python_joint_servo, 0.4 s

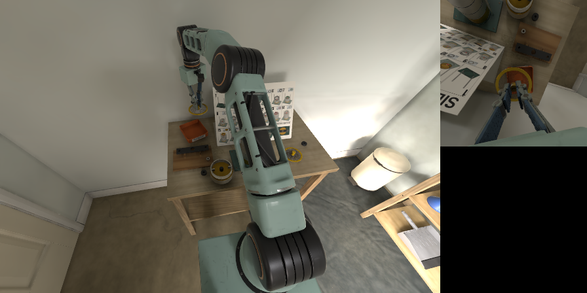R joints -3 53 18 49 -15 80 -16, 673 113 213, -1 -1 -100, -54 84 0, 14. Torso joints 340. Base. Head -10 50. Camera -4 122 692, 63 -11 -77, -17 -98 0
arm.servo_j([-0.048, 0.932, 0.311, 0.848, -0.258, 1.405, -0.288])
arm.gripper.move(0.014)
torso.move(0.340)
base.move(0.000, 0.000, 0.000)
head.move(-0.174, 0.872)

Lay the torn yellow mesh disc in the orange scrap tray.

arm.servo_j([-0.131, 1.139, 0.245, 0.688, -0.230, 1.330, 0.006])
arm.gripper.move(0.008)
